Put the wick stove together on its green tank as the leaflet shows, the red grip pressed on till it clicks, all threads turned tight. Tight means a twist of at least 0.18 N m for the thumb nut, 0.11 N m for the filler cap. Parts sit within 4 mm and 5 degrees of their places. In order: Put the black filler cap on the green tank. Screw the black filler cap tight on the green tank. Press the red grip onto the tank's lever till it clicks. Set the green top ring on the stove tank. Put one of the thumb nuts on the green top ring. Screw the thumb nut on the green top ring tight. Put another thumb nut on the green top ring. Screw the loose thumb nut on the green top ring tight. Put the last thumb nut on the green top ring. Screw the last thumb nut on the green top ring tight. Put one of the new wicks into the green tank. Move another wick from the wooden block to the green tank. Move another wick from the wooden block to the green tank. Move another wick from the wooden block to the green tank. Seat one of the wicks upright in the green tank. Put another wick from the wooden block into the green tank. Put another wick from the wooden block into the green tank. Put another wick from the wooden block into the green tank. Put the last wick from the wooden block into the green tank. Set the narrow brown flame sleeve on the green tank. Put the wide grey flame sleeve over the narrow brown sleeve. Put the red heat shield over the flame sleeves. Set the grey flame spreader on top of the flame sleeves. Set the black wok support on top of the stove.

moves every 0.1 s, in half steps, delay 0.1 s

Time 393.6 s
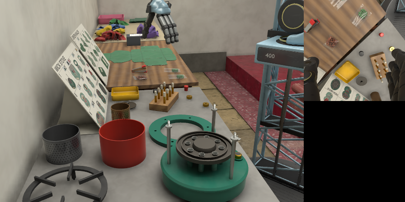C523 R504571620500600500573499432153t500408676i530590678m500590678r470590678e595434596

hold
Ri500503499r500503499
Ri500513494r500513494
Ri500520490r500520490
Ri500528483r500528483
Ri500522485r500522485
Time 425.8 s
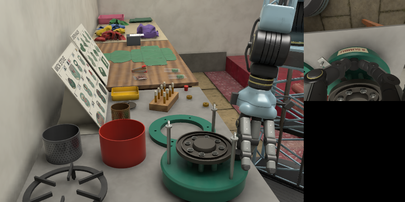C523 R560613432485599495494494400015t500480676i530624657m500518678r470625657e601441480

R500496502502492500500
R499500504508456501500
R499500508514418504500
R496500512517396507500
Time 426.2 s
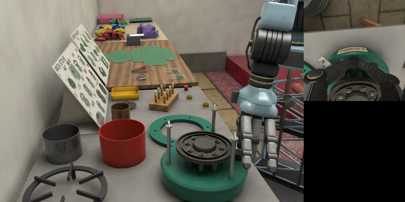C523 R560612432485599495504495400014t500480676i530624657m500517678r470625657e600441482

R496502512517398507500
R497508506512434504500
R498514502502482500500
R501510496492540497500
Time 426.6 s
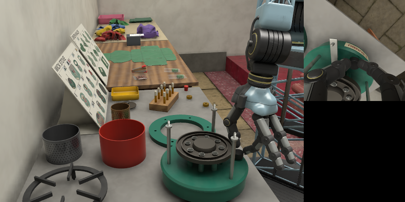C523 R559613435484599495564506423014t500480676i530624657m500517678r470625657e593441486

R503504492486586496500
R502504488483608493500m500501501
R502502488483606493500
R499496492488570496500
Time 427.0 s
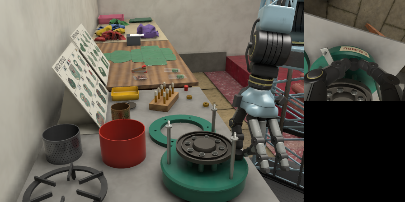C523 R560614433485599495522499403014t500480676i530624657m500517678r470625657e598441482

R499490496
R498490498
R500494502500492500500
R501500504506456503500
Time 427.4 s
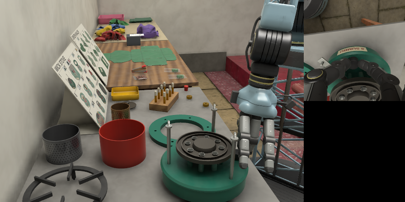C523 R560612432485599495492494401015t500480676i530624657m500518678r470625657e601441481

R499502508514418504500
R496500512517396507500
R494502511517398507500
R497508508512434504500
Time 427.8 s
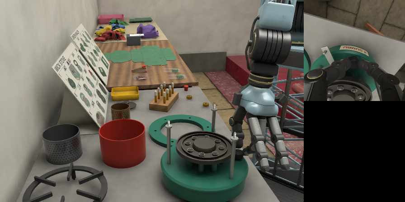C523 R559612434485599495540501408015t500480676i530624657m500518678r470625657e596441484

R500514502504482501500
R503512496492542497500
R503506492484586496500
R502504488483608493500m500499500
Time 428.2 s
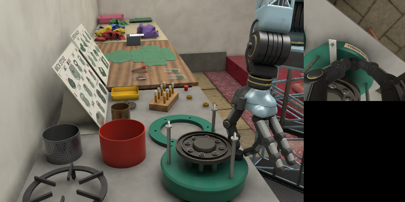C523 R559614434485599495556505417015t500480676i530624657m500518678r470625657e594441485

R500502488483606493500
R499494492488570496500
R499488496
hold
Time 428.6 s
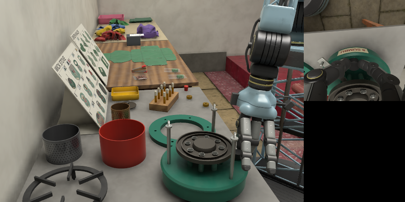C523 R560613433485599495494494400015t500480676i530624657m500518678r470625657e601441480

R500496500500492500500
R501500504508456503500
R498500510514418504500
R496500512517396505500
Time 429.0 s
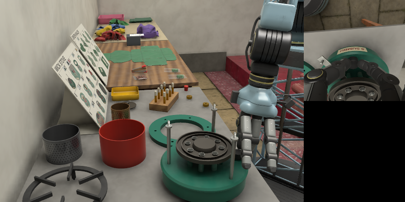C523 R560612432484599495504495400014t500480676i530624657m500517678r470625657e600441482

R494502511517398505500
R497508506512434504500
R500514500502482502500
R503512496492540499500
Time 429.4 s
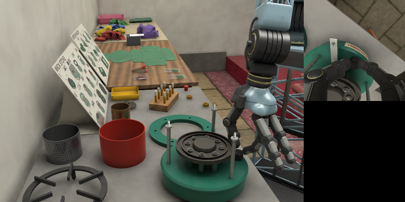C523 R559613435485599495564506423014t500480676i530624657m500517678r470625657e593441486

R503506492487586494500
R503506490483608493500m500502501
R500502488483606493500
R499496492488570496500
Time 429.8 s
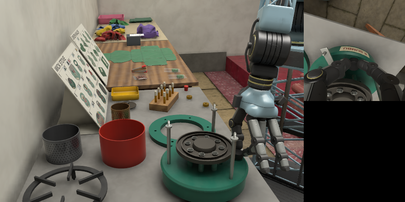C523 R560614433485599495523498403014t500480676i530624657m500516677r470625657e598442482

R499490496494530499500
R498490498
R500494500500492500500
R499500504508456501500
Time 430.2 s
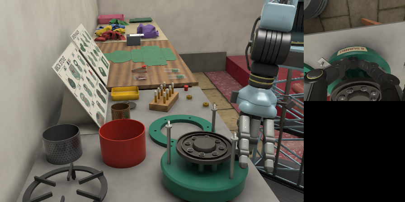C523 R560612432484599494492493401015t500480676i530624657m500518678r470625657e601441481

R498500510514418504500
R498500512517396507500m500499500
R496502512517398507500e471500520
R497508506512434504500
